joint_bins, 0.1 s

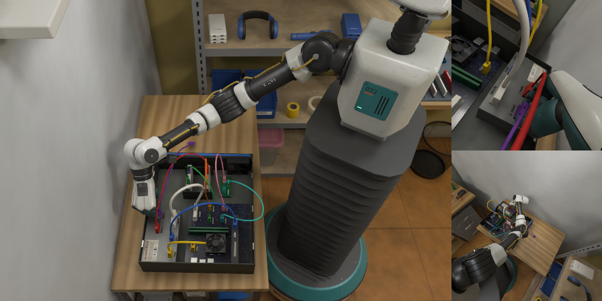R joints 24 42 63 72 -74 -48, 482 -474 99, -6 15 -99, 87 49 2, 9, tips 16 31 124, 16 63 126, 6 45 63, -10 43 56, -22 42 51. Torso joints 445. Base. Camera 863 9 1215, -51 -30 -81, -51 86 0

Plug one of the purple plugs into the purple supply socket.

129 128 126 128 127 126 31 128 126 128 128 130 128 128 128 128 128 128 128 128 128 128 128 128 128 128
